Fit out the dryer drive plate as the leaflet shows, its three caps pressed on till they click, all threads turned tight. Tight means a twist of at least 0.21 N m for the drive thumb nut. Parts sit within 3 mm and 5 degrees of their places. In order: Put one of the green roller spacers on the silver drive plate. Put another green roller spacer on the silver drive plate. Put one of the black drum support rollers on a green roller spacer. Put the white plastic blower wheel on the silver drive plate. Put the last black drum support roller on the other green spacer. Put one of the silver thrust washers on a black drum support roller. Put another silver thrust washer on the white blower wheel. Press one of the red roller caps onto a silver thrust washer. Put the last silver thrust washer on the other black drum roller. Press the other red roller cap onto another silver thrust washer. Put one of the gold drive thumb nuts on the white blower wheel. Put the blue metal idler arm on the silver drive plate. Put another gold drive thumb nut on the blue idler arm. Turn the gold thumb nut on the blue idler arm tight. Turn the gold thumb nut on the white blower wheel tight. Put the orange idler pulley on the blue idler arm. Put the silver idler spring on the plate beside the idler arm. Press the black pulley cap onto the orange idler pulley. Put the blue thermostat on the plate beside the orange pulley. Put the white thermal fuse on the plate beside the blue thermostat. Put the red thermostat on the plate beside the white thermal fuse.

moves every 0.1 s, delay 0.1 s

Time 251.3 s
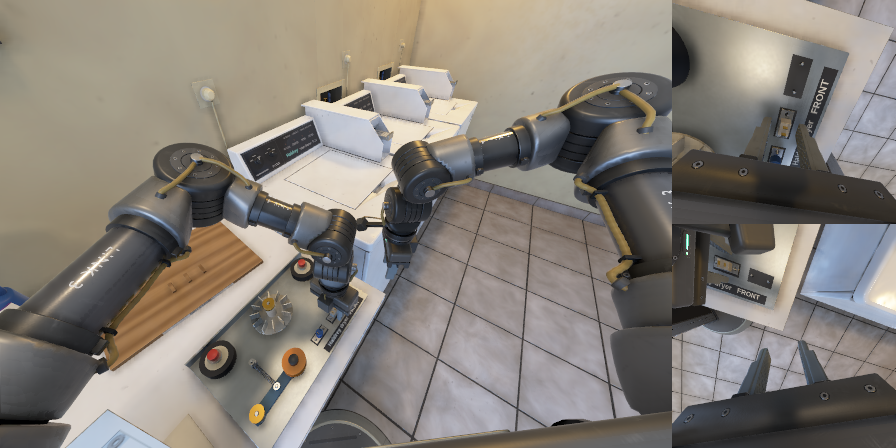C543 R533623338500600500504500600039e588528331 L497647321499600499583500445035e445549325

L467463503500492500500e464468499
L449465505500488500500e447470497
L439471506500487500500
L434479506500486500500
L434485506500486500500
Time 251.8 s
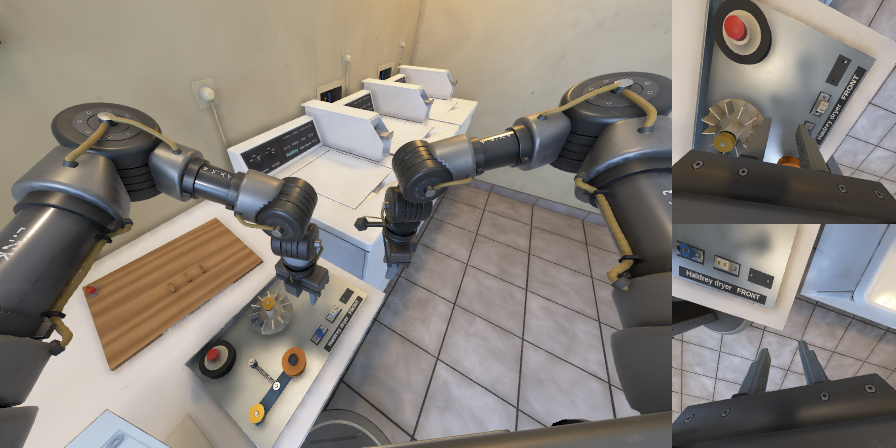C543 R533623338500600500504500600039e588528331 L477631323500600500591500459035e426535323

L432489506499486500500
L432492507499487500500e437493477
L431496507500487501500e438494473
L432499506500486501500e444499471
L432500506500486501500e445503468
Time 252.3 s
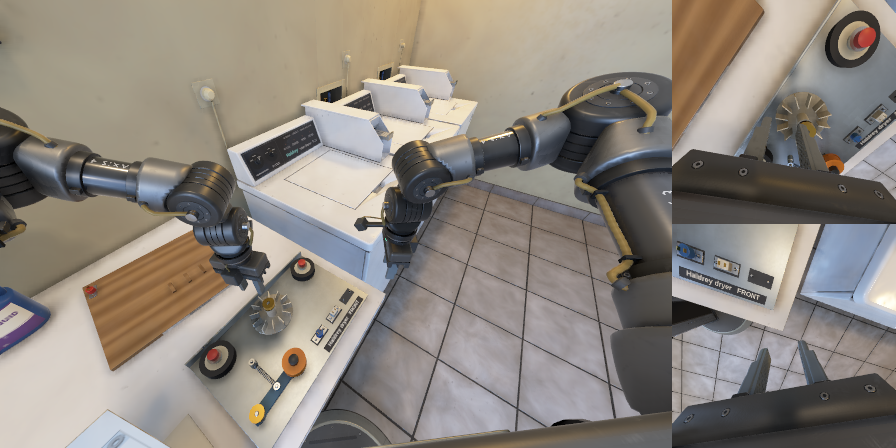C543 R533623338500600500504500600039e588528331 L443626326500600499598500481035e393531313

L432501507500486500500e448504465
L431503507500486500500e453505464
L432504506500487500500
L432505506500487501500
L432506506500487501500
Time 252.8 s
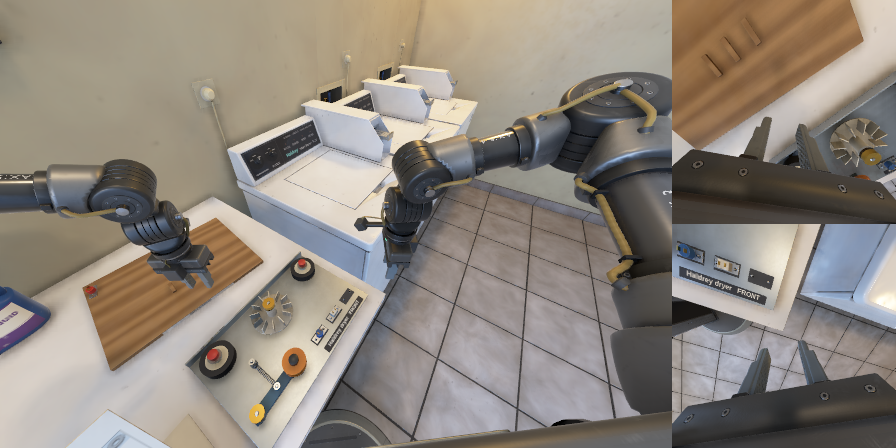C543 R533623338500600500504500600039e588528331 L409628329501600499600500505035e368533296

L433507507501486501500
L433508507501486501500e479508474
L433509507500486500500e484508479
L433509507500487500500e487507482
L433510507501487501500e491509488
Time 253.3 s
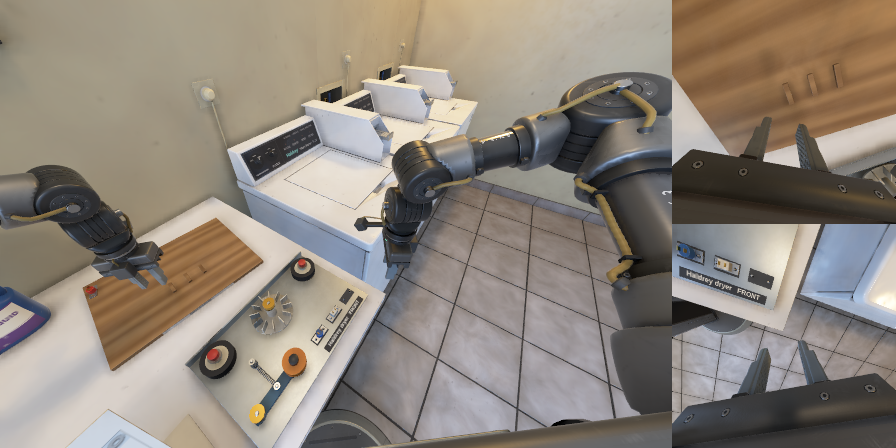C543 R533623338500600500504500600039e588528331 L375632332501600499596499528035e355538281

L433510507501487501500e495509494
L432511507500486501500e499512501
L433511508501486500500e501517505
L435512508501487501500
L439512507501488501500
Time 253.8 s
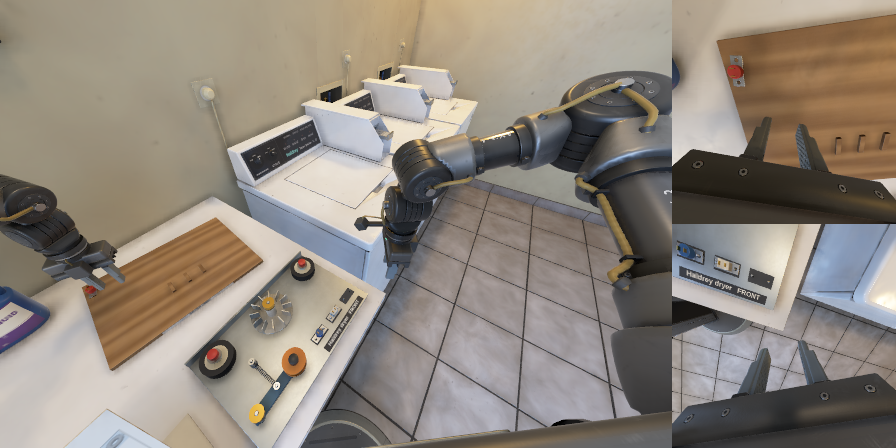C543 R533622338500600500504500600039e588528331 L341636334501600500587499550035e353543279

L446511507500489501500
L457509506500491501500
L472505506500494501500e525526531
L488502504e516517518
hold
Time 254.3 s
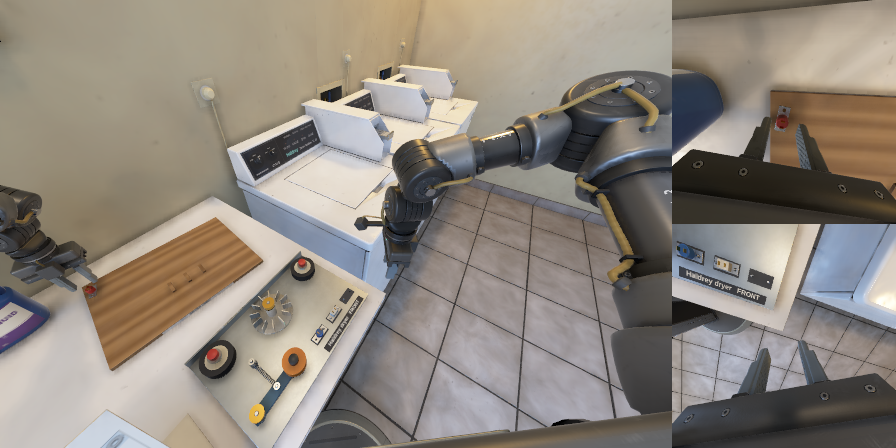C543 R533623338500600500504500600039e588528331 L320641336501600500578500563035e361555291

L500500501
hold
hold
L503499496500499500500
L504497494
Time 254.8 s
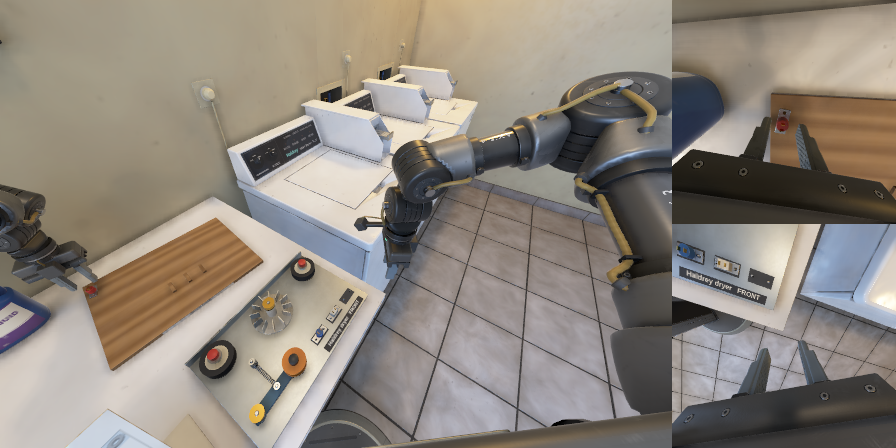C543 R533623338500600500504500600039e588528331 L319641337500600500578500563035e363557294

L503496494
hold
hold
hold
hold
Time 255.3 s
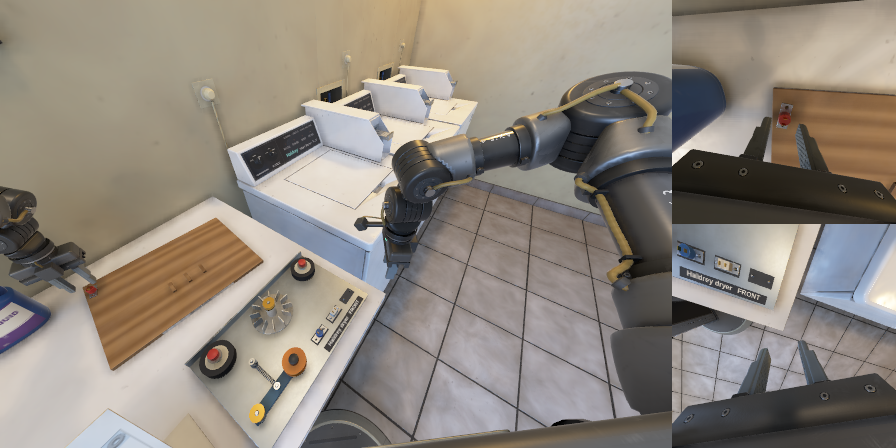C543 R533623338500600500504500600039e588528331 L320640335500600500578500563035e360554290

L500505500501499501500
L500510500
L500512500
L500511501
L500510501
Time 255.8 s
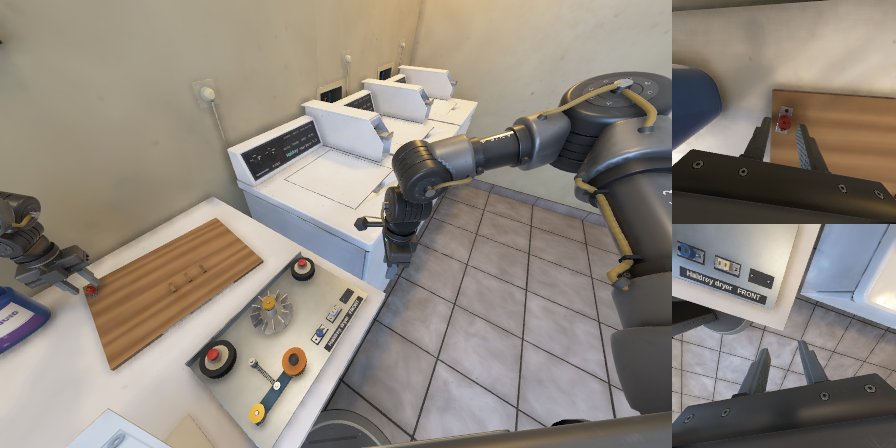C543 R533623338500600500504500600039e588528331 L320644335499600501577500564035e359556289

L500509500
L500506499
hold
hold
L500500500500500500477
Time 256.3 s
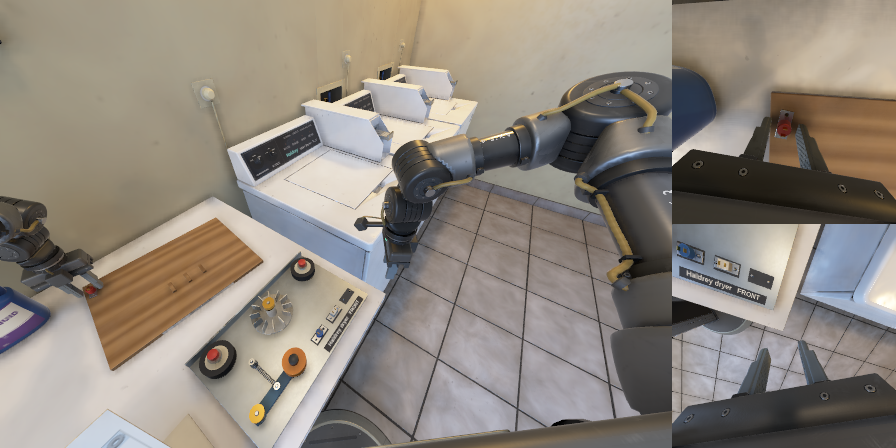C543 R533623338500600500504500600039e588528331 L320647335499600501577500564035e360559290

hold
hold
hold
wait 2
L501499500500500500492
hold
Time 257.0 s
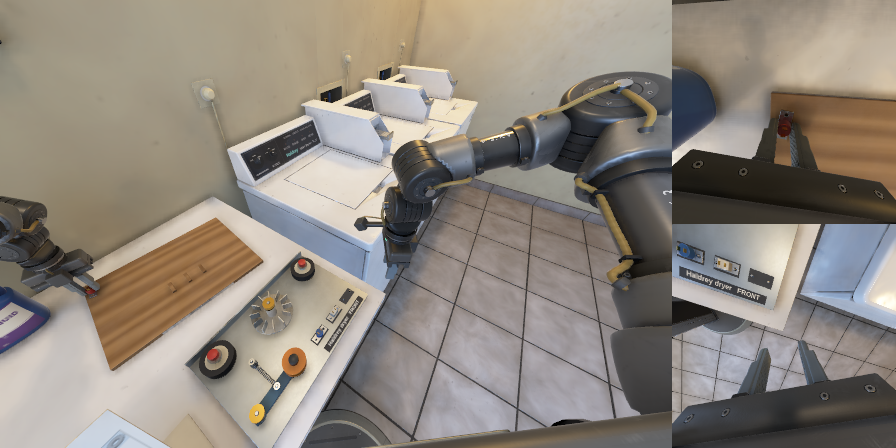C543 R533623338500600500504500600039e588528331 L320647335499600501577500564018e360559290

hold
hold
hold
R513500495 L500494500
R525500491 L504489500
R531501489 L522482499499504500500
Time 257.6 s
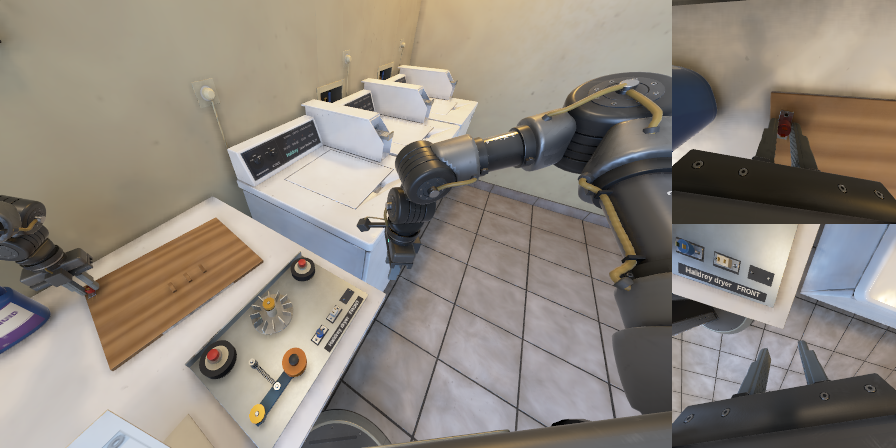C543 R536623337500600500504500600039e590528331 L321646335500600501577500564018e360558289

R528501489 L543477499499509500500
R518500493 L560477499500513500500
L567483499500514500500
R500500500500500499500 L570489499500515499500
L571492500500514499500e501488500
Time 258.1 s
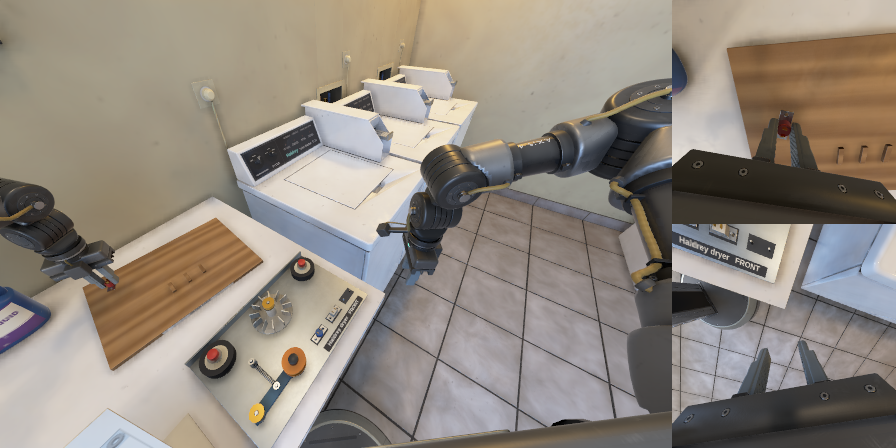C543 R545623334500600500504500600039e600529327 L344637336498600501587501550018e352548279

L573493499500514499500e506487508
L573493498499514499500e511489516
L573493498499514499500e514493520
L573493499499514499500e519488525
L573494499499514499500e525485530
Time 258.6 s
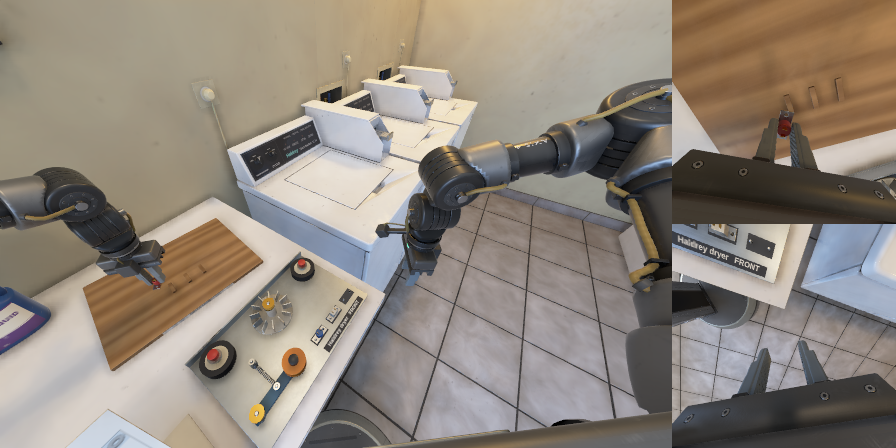C543 R545623334500600500504500600039e599528328 L380633335499600501596501527018e355543282

R500499500 L572495499499514499500e529486533
L572495498499514499500
L573495498499514500500
L572495499500514500500
L572495500500514499500
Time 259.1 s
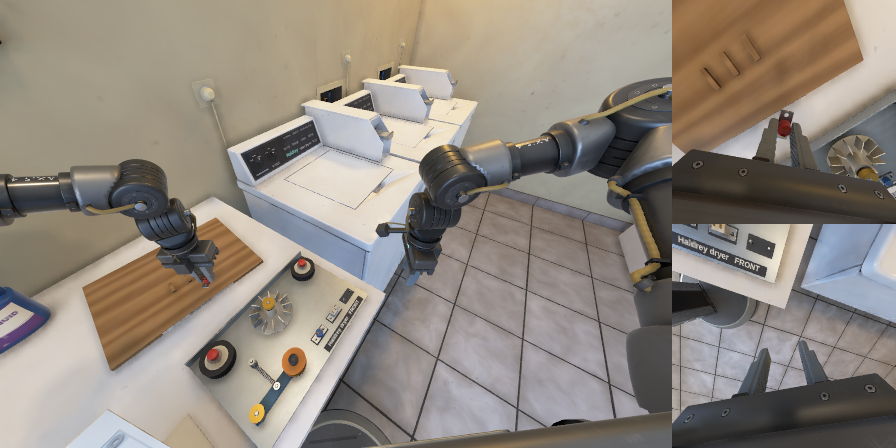C543 R545623334501600500504500600039e599528327 L415630335499600500600501504018e370538299

L572494499500514499500e551495534
L571494498499514500500e555493532
L571494498500514500500e557491528
L572494499500514499500e563484523
L572494499500514499500e566484519
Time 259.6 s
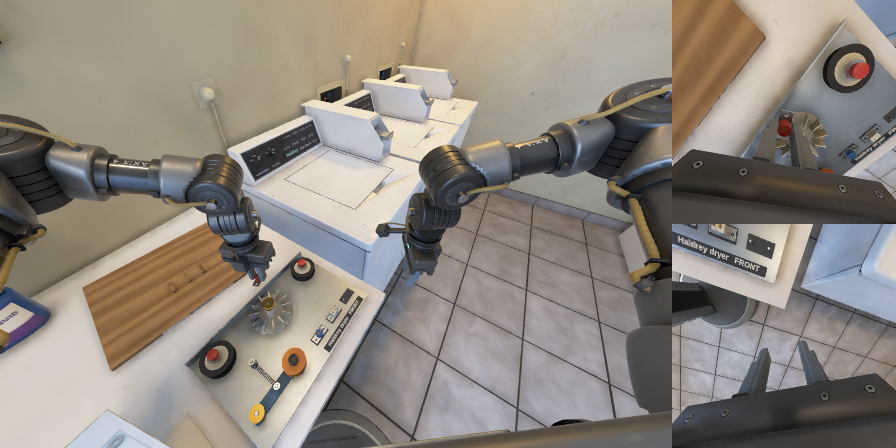C543 R545623334501600500504500600039e599528327 L451628334499600500598501479018e395535315

L570493499500514500500
L571493499500514500500
L570493499500514500500
L569492499500514499500
L565491499500513499500
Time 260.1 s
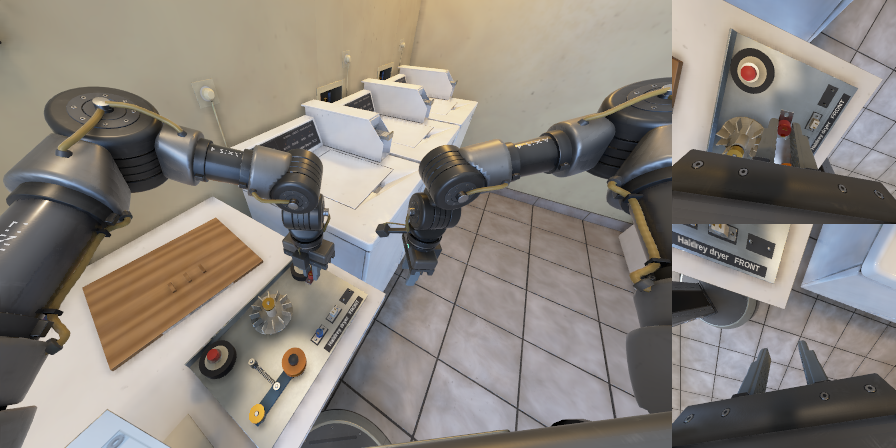C543 R545623334501600500504500600039e599528327 L483625334499600500591501459018e429531322

L554491499500510499500
L538493499500507499500
L519496500500504499500
L505498500
hold
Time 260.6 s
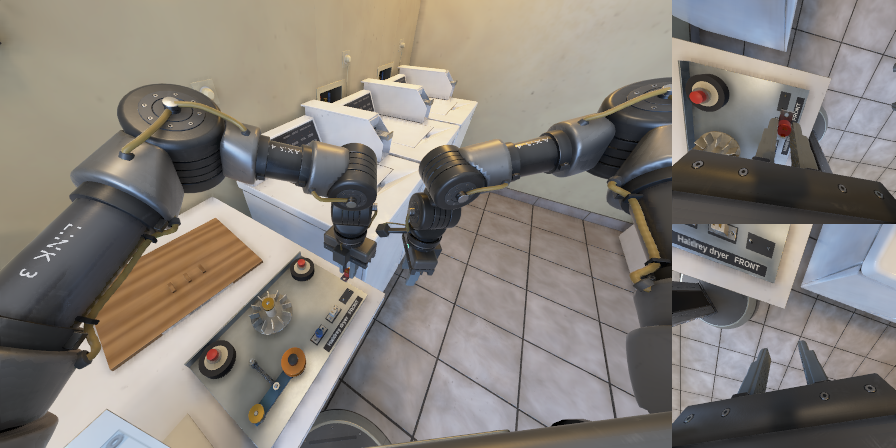C543 R545623334500600500504500600039e599528327 L506621334500600499583499445018e450530321

L499500500
hold
L501507500
L500518500501500501500e505509501
L499531500e505518503
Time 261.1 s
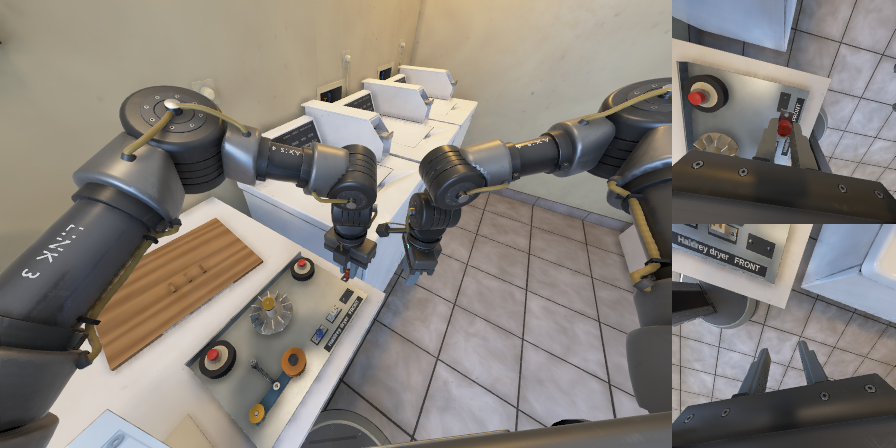C543 R545623334500600500504500600039e599528327 L506623334500600499583499445018e450530321

L499540500e505525504
L499542500
L500539500
L500530500
L500520499
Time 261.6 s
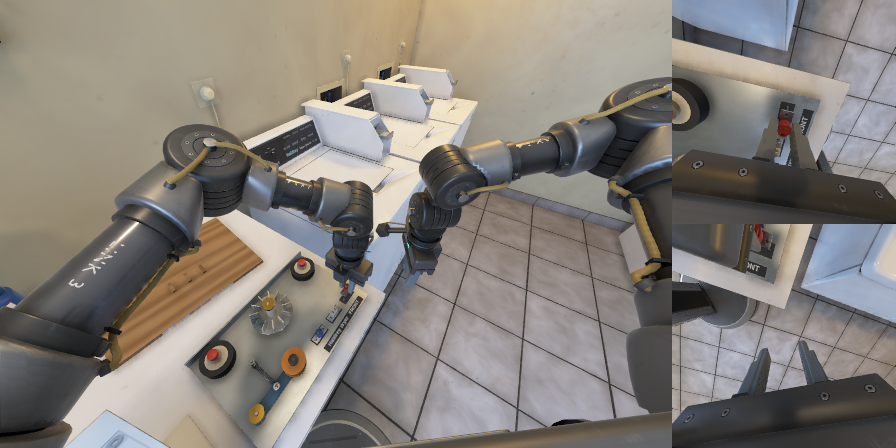C543 R545623334500600500504500600039e599528327 L506641334500600500583500444018e453542322

L499511500501500500500
L500507500
L500506500
L500507500
L500508500
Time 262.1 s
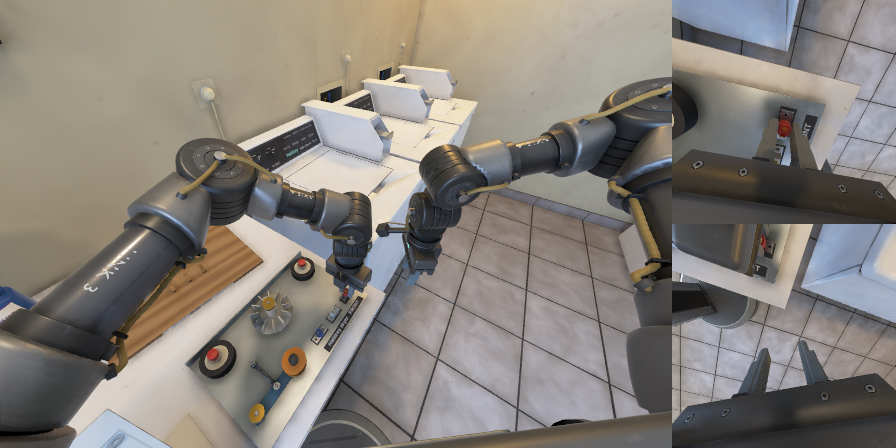C543 R545623334500600500504500600039e599528328 L506646335499600501583501444018e454546323

hold
hold
L500499500
L500490500
L500479500
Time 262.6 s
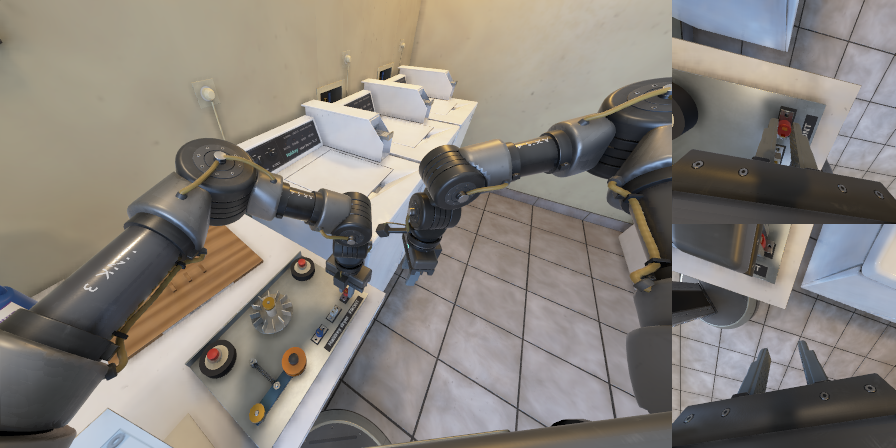C543 R545623334500600500504500600039e599529328 L506646335500600501583501444018e454546323

L500473499
L499472498
L500473499
L500474500
L500474500
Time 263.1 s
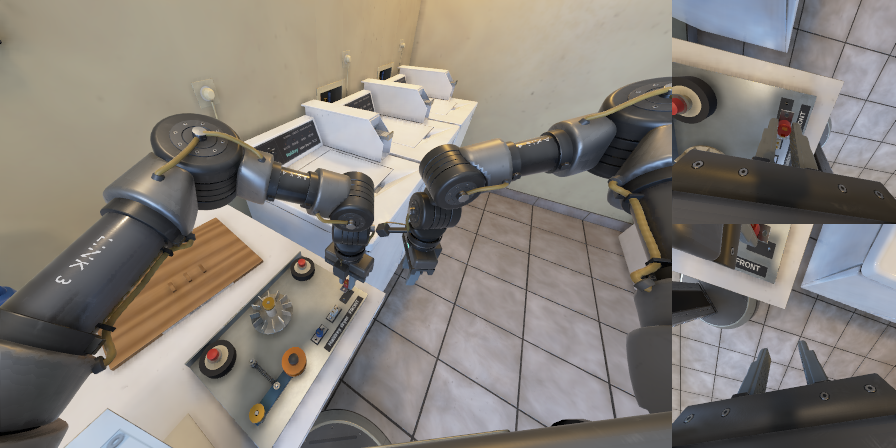C543 R545623334500600500504500600039e599528327 L506634334500600501583501444018e452538323

L500476500
L500479500
L500487500
hold
hold
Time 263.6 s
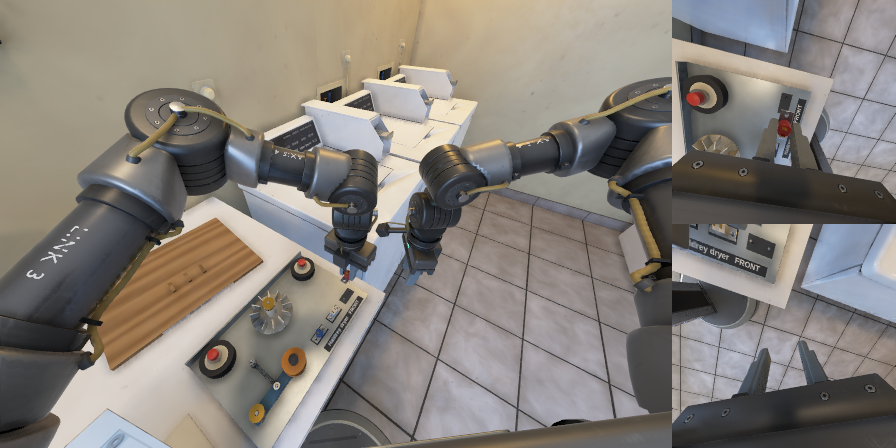C543 R545623334500600500504500600039e599528327 L506624334499600501583501444018e451531321

hold
L500515500
L500530499
L500543499
L500545500500500499500
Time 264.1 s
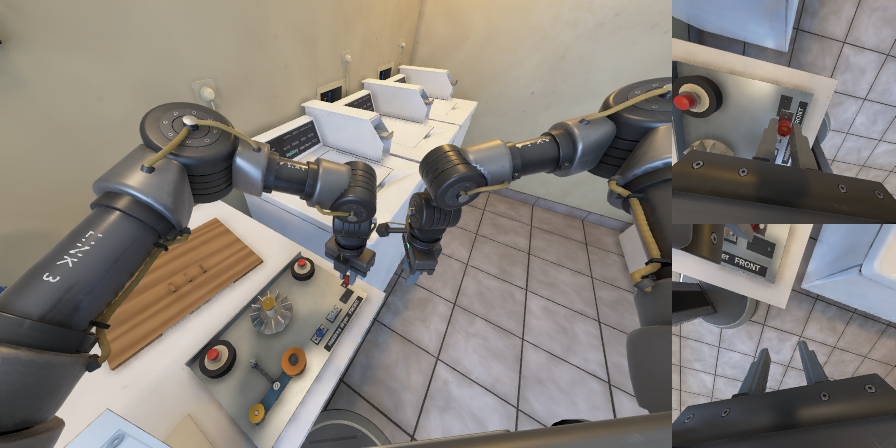C543 R545623334500600500504500600039e599528327 L506631334499600500583501445018e452535322

L500538500e505524502
L500525500e503515501
L501514500
L500509499
L500507500
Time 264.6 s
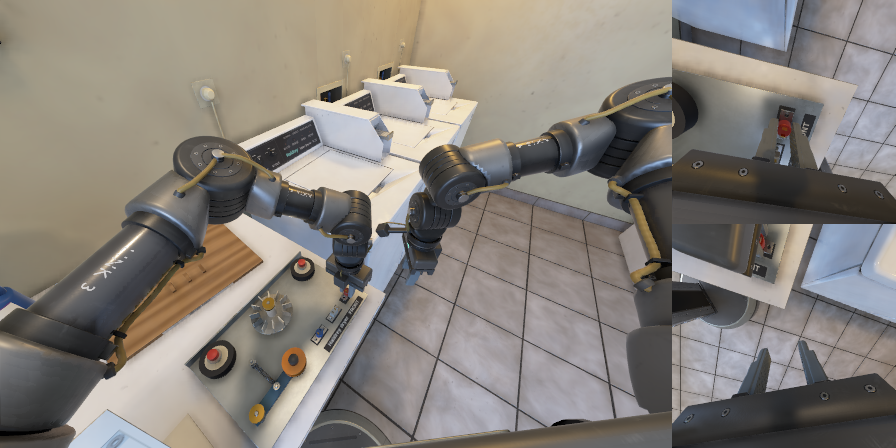C543 R545623334500600500504500600039e599528327 L506645334500600500583500445018e454546323

L499507500
L500505500
hold
hold
hold
L500500500500500500510
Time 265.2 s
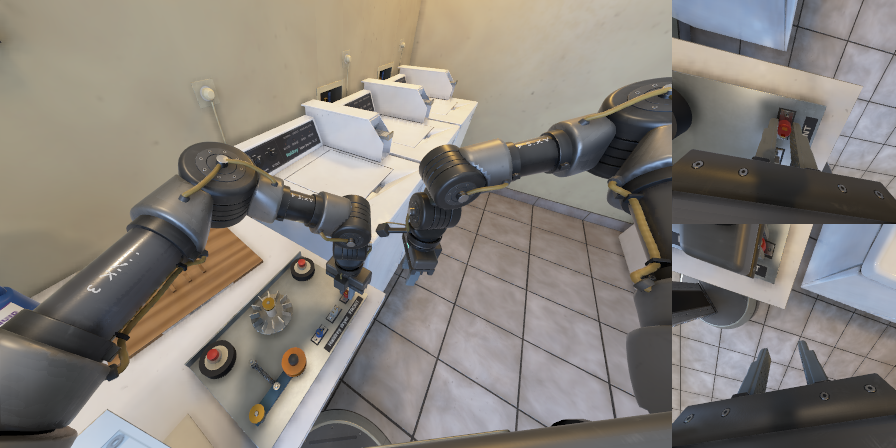C543 R545623334500600500504500600039e599528327 L506648334500600500583500444018e454548323

hold
hold
hold
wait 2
L499494500
L499483500
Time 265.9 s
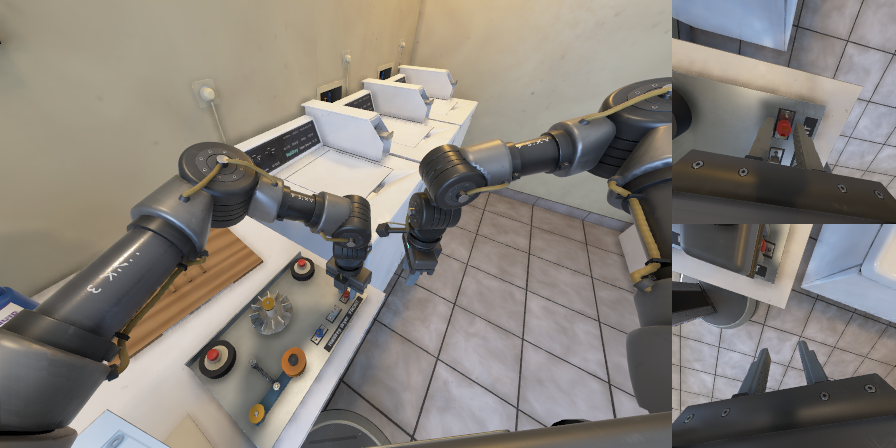C543 R545623334500600500504500600039e599528327 L506648334500600500583500444028e454548323

L497470497500500500532
L492459491
L485452484
L480450480
L477452477
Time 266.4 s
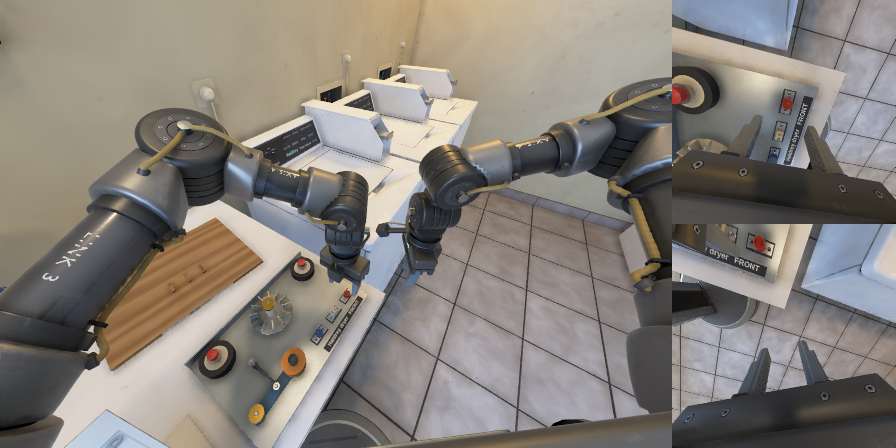C543 R545623334500600500504500600039e599528327 L502630330500600501583500444060e448537323

L477455477
L480462480
L485471485e485474492
L491483490e492485495
Le497494498
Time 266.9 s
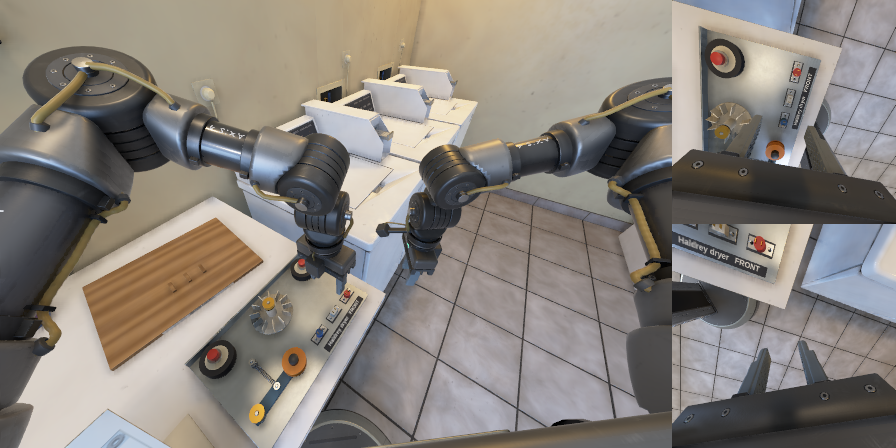C543 R545623334500600500504500600039e599529327 L493611321500600501583500444060e436521320

L500499499
L500500501
hold
hold
hold
